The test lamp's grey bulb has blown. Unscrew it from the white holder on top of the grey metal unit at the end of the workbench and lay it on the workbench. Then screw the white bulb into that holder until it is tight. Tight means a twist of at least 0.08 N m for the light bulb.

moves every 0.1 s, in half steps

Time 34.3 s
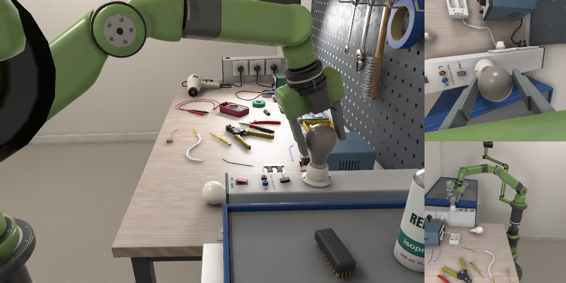C526 R555576392533594507594466505068

R502500496520620495500
R502500496523620490500
R500500494523614487500
R500500497521600484500
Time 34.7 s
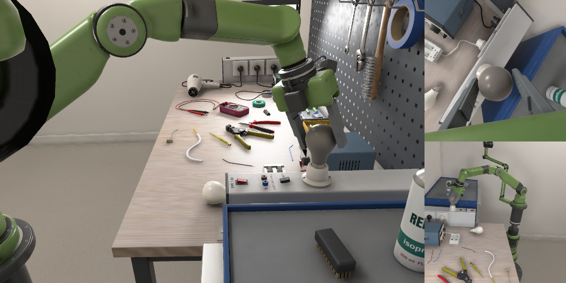C526 R555576392538592491563467429068

R500500497516580485500
R500498500510546491500
R500500500
hold
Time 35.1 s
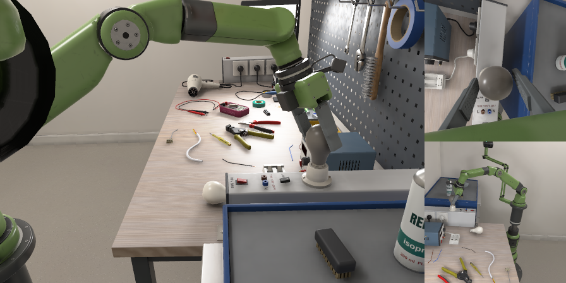C526 R555575391539591483529471409068

R499500499500500500500
hold
R500500500
R500500500500500500485
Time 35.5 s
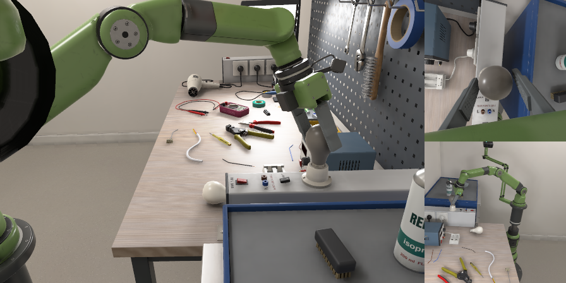C526 R555575391539591483529471409068

R500500500
hold
hold
R500500500500496500500
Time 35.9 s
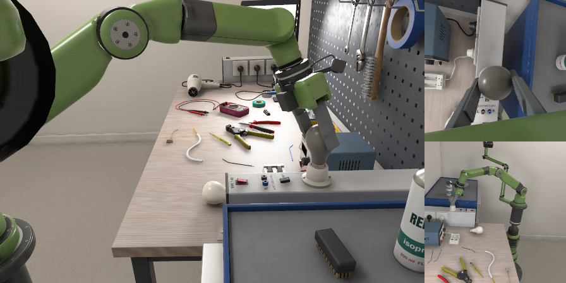C526 R555576391539591483529471409056

R501500501500472500496
R501500504500444503500
R500500506492420509500
R498500504486404515500
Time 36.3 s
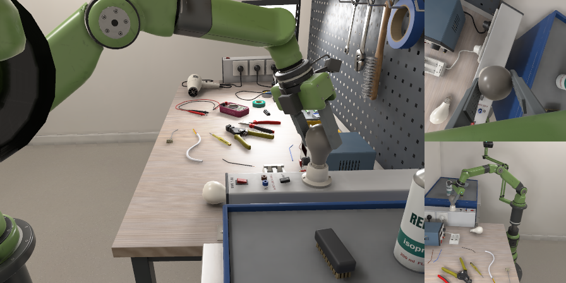C526 R555576392541591494552471420056

R498500504478398514500
R500500503474398510500
R500500503473398506500
R500500503470396500500
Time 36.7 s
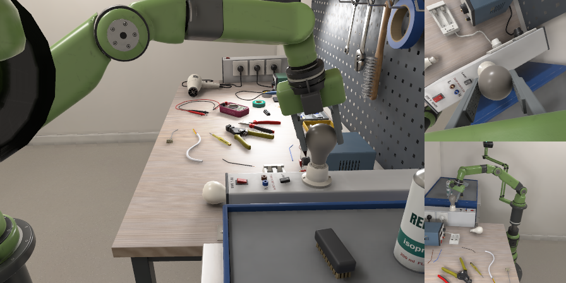C526 R555576392530595508595471488056

R500500503469398493500
R501498504470398487500
R501498504473398481505
R501498507476400479500
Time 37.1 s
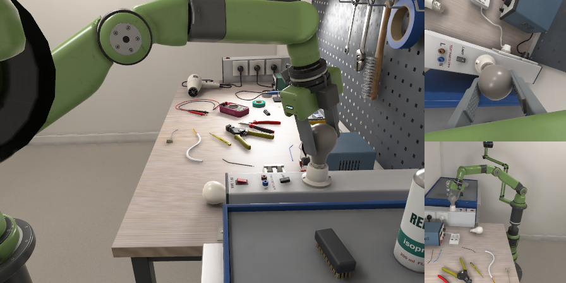C526 R555575392530595509575470560056

R501496507480400475500
R500496508486400472500
R495496510494400476500
R498496507498402483500
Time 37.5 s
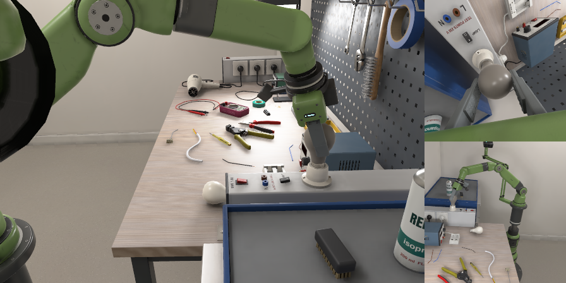C526 R555575393536591521521471593056

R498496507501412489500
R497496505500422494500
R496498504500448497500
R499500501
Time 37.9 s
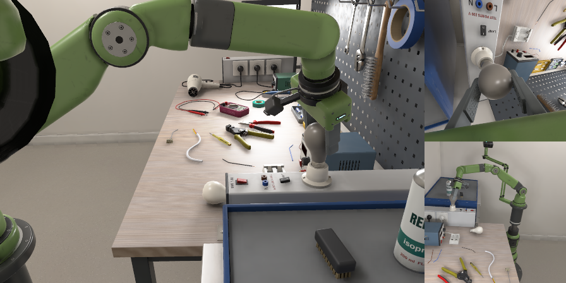C526 R554574394522589540461471587056

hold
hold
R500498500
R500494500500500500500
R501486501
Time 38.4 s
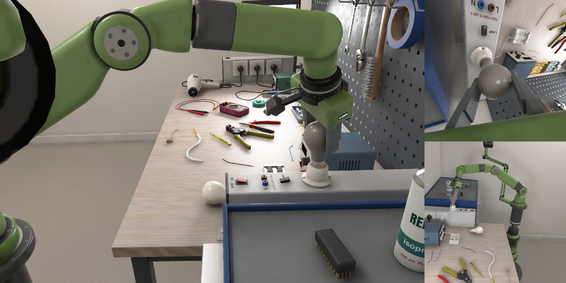C526 R554573394522589540459471587056

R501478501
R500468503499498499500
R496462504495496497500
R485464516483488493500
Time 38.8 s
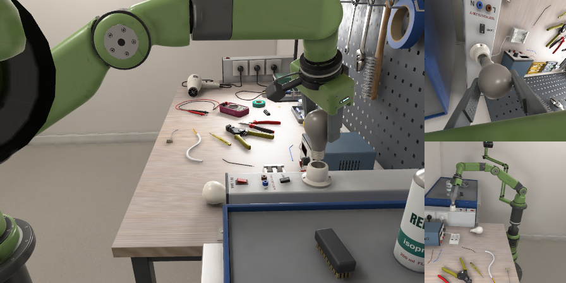C526 R554567395522590538457474586057

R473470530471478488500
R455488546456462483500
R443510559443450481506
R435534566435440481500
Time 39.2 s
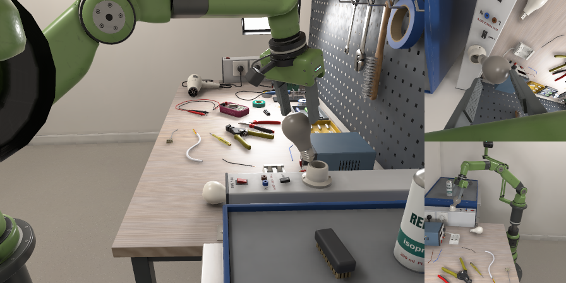C526 R546565403525595517436503577057

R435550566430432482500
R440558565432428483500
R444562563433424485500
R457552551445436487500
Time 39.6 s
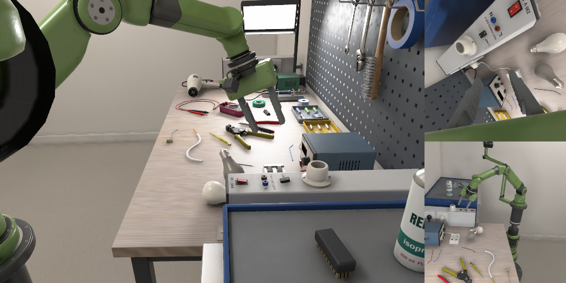C526 R533576417537592486411539524053

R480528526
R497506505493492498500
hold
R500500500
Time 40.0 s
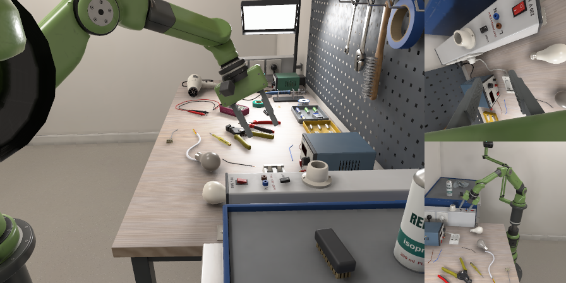C526 R530579420543588480411544506053

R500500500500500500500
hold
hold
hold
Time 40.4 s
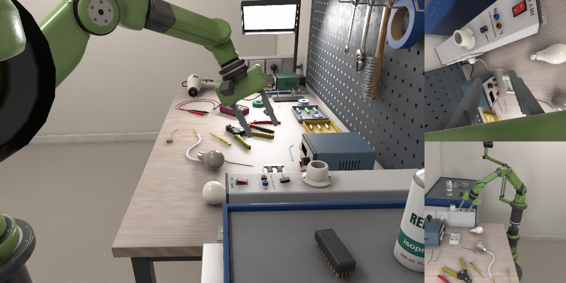C526 R530580420543588480411544505053

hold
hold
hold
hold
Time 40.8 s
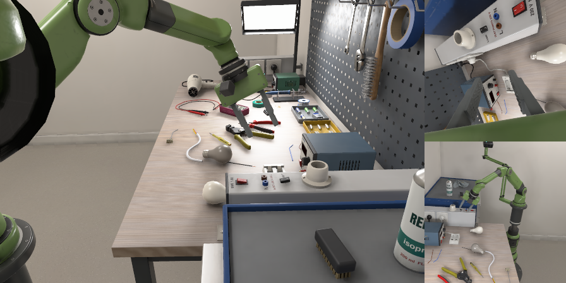C526 R530579420543588480411544505053

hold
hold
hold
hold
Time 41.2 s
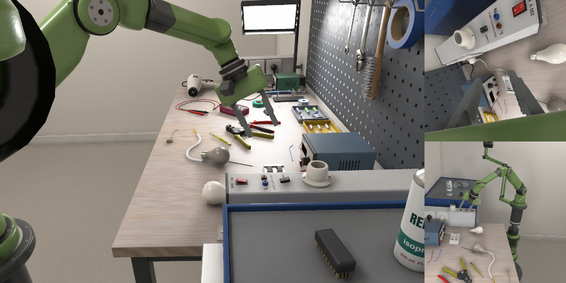C526 R530579420543588480411544506053

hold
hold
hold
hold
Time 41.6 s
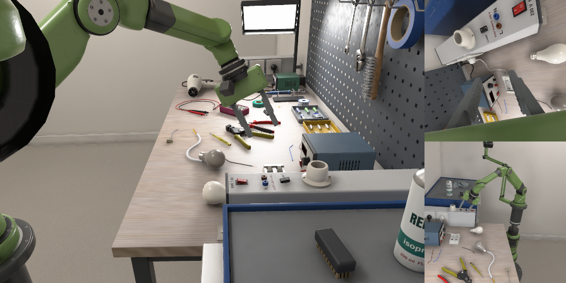C526 R530579420543588480411544506053

hold
hold
hold
R498502504504504502533
R492506509511512503500
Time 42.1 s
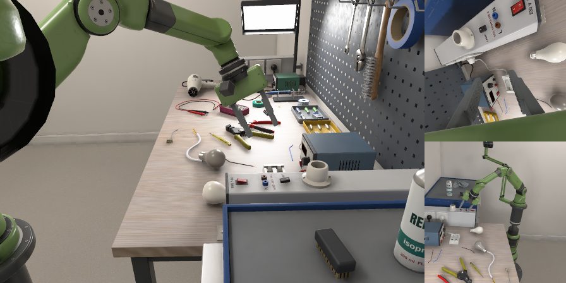C526 R530580421542589481410544507053

R485514519522526507500
R479520530533540510500
R471526545546556518500
R464532553551568524500
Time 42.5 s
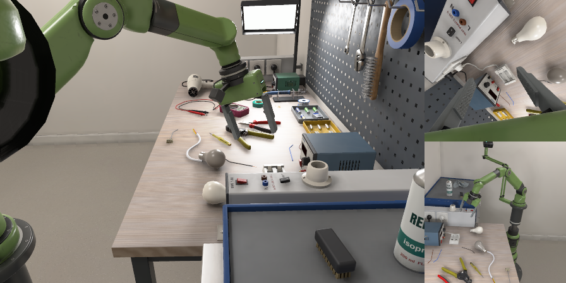C526 R525584428528596494416528547086

R463536557552574528500
R461534559549576534500
R461534559546578539500
R463532557543578545500
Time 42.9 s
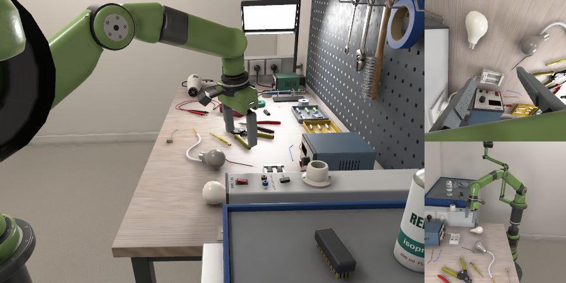C526 R518591439509598515447492584086

R464534556538578549500
R464532556534576553500
R463532555528576558500
R466530555525576561500
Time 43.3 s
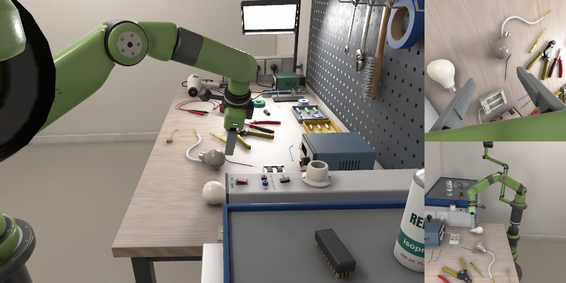C526 R510598452486590542517460590086

R467528553522572564500
R469528552519570566500
R469528549516568569500
R472526547512564570500
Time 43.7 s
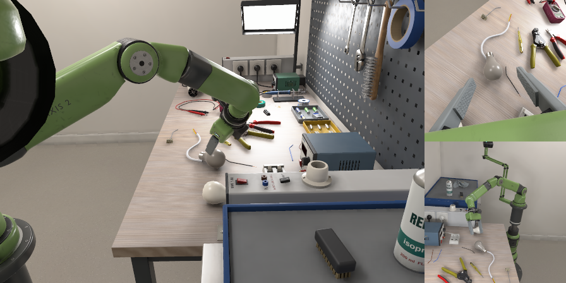C526 R503604462474573563573473562086

R478522541508554563500
R484516533507542550500
R489510521505528533500
R494508511502516520500
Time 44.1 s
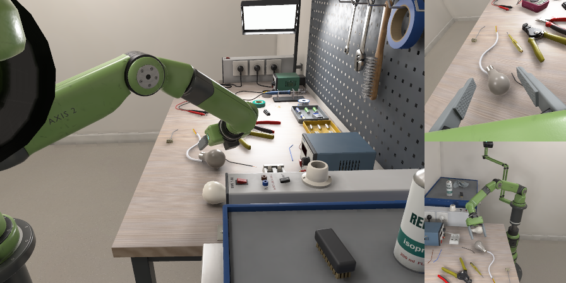C526 R500607468471561574592498539086

hold
hold
hold
R500504503
R497510505
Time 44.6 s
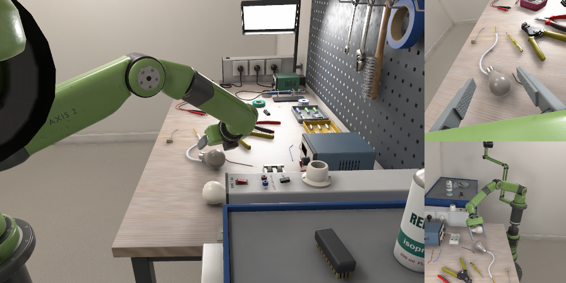C526 R500608469470560574593500537086

R494522511
R494532514
R492542515
R492550515
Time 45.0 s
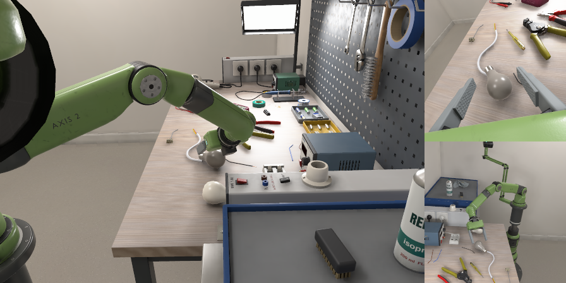C526 R499614471470560574593500537086

R494550511
R497544508
R498530504
R499518501
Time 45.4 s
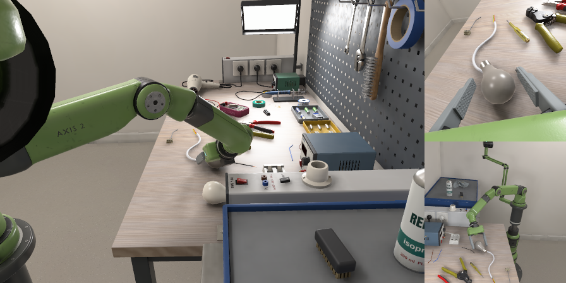C526 R497623473470560574593500538086

hold
hold
hold
R504504499500500500467
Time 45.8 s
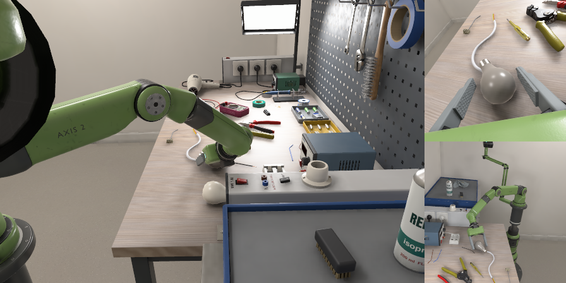C526 R497624473470560574593500538086

R507506496
R506506497
hold
R500496500
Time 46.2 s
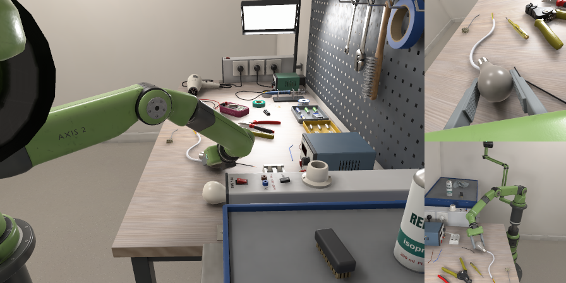C526 R498625473470560574593500538057

R499492499500500500493
R494482500
R489474499503500500500
R473468497
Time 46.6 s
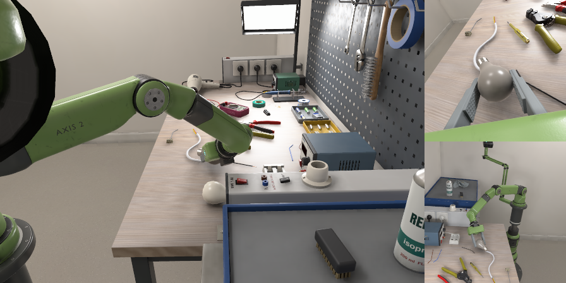C526 R497621473470560575593499537057

R459468493503500500500
R441478491501500501500
R430490488
R431506486499500501500
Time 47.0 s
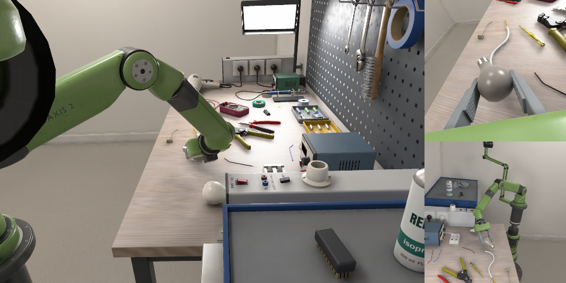C526 R484617471470559575593500537057

R443518487
R458528489497498500500
R475530493
R489526497
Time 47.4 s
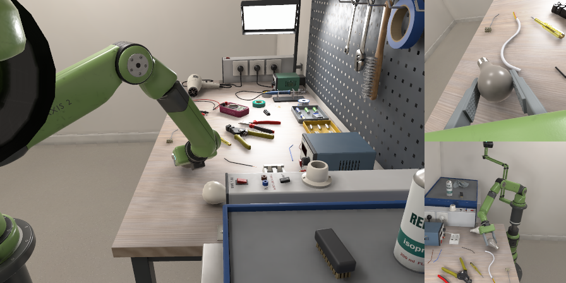C526 R477622469470560574593500538057

R496520498
R500512500
R500506500
hold
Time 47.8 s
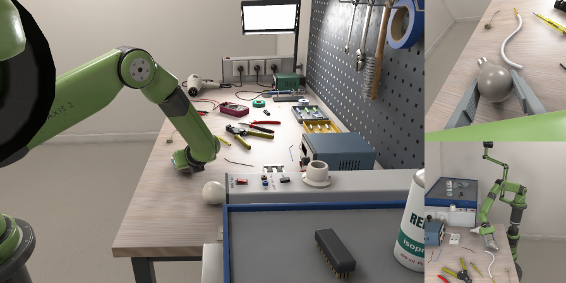C526 R476625469470560574593500538057

hold
R500500500500500500529
hold
hold
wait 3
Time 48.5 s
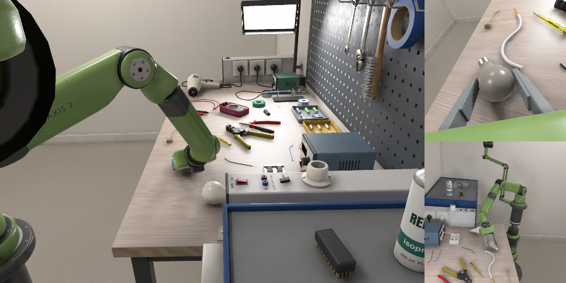C526 R476625469470560574593500538074

hold
hold
hold
R500498497499496496500
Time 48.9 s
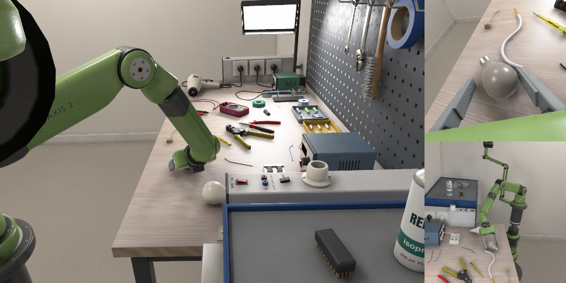C526 R476625469470560574593500538086

R500492494501488489500
R501482489501474477500
R502472482501458465500
R504466472500440452500
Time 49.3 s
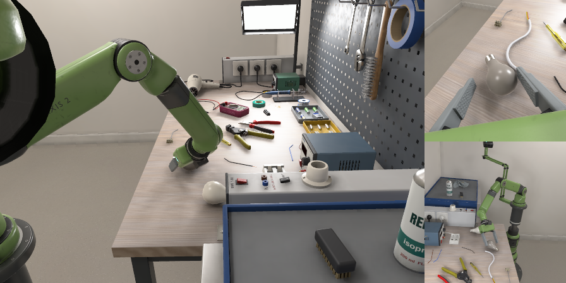C526 R477621466466566567580483557086

R506468465497428443500
R511470461495422440500
R512474460492420440500
R512478457491418441500
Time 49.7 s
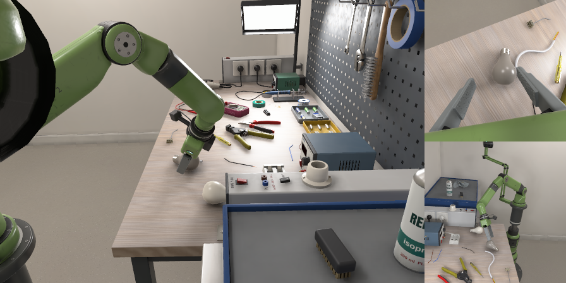C526 R479615457467583544524462589086

R515480454488416444500
R520482453482416447500
R521482452477414451500
R522482453473414455500
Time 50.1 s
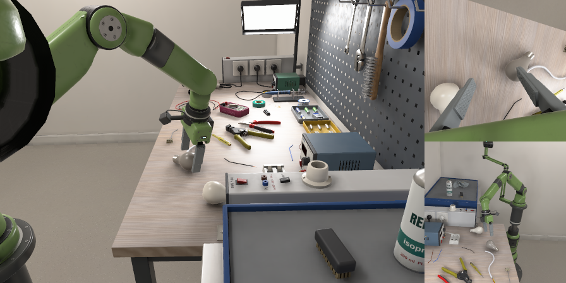C526 R482611449480596520464474589086

R524484452470414457500
R525486450465414458500
R527486449461414462500
R530486452455414468500
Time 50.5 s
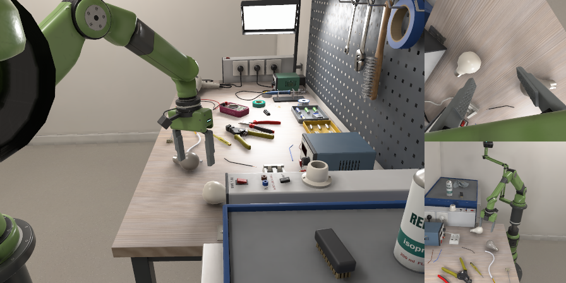C526 R488607438510599488412514544086

R528486453451416472500
R527488455448418474500
R528490456444418480500
R528494459440418484500
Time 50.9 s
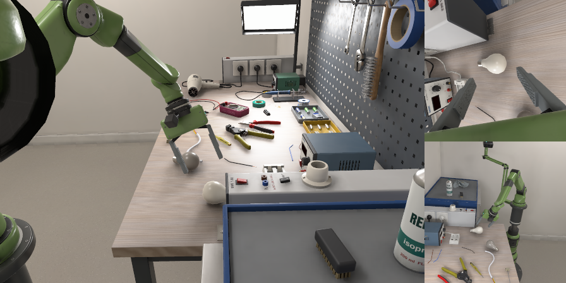C526 R494605429539586467408534478086

R526498463437422487500
R523504472437424489500
R520508480438428491500
R515510489445436496500
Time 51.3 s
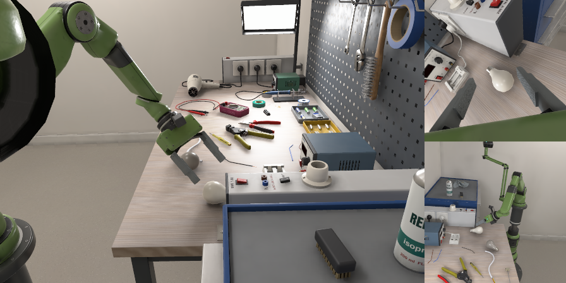C526 R498606423565566461438516423086

R510510496455448497500
R506508500469466498500
R503506500483480499500
R503502500493492498500
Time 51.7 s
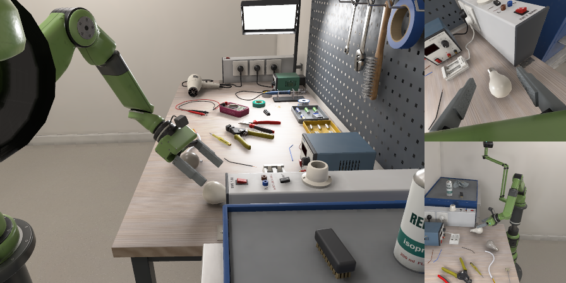C526 R500607423574558465457500410086

hold
hold
hold
R501504499
R503510497
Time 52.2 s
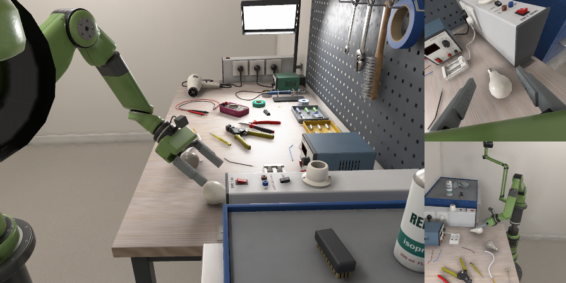C526 R500607423574557465457500410086

R509522495
R512532492
R513544491
R512552492500498500500
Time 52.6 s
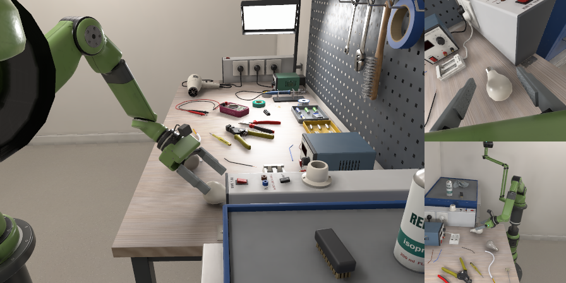C526 R502614422574557465457500410086

R509550495500496500500
R506542497
R503528500
R500518500501498501500
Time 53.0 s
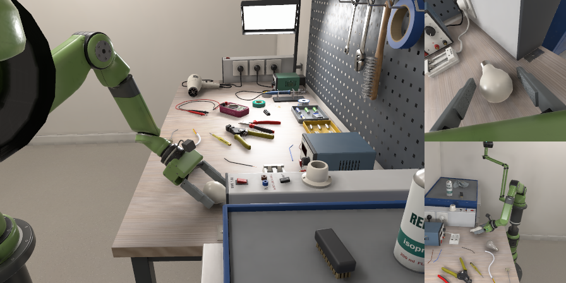C526 R503623421575557466459500409086

R500508500
hold
hold
hold
R500500500500500500467
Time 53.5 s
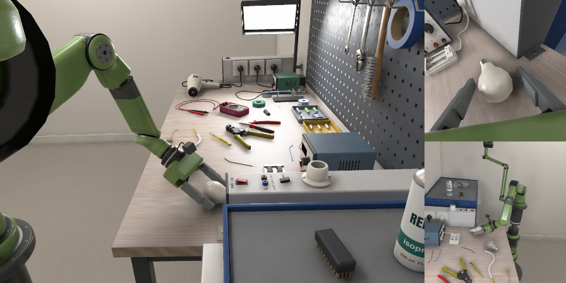C526 R503624421575558467460500409086

hold
hold
hold
hold
